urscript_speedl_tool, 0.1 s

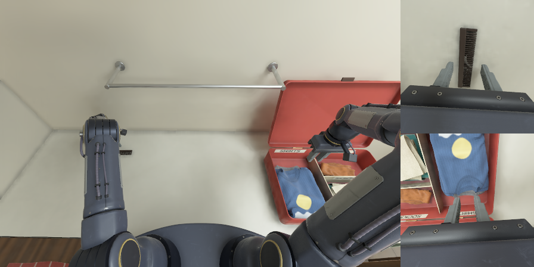R 452 569 347, 0 100 0, -100 0 0, 26. L -470 784 534, 0 100 0, 1 0 -100, 54. Base. Head 0 50. Camera 821, 0 77 64, 100 0 0

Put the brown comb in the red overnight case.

speedl(in_tool([0.000, 0.000, 0.000, 0.00, 0.00, 0.00]), a=5) # right
rq_move(194) # right
speedl(in_tool([0.002, -0.009, 0.016, 0.00, 0.00, 0.00]), a=5) # left
rq_move(130) # left
set_base([0.000, 0.000, 0.00])
set_head([0.00, 0.00])
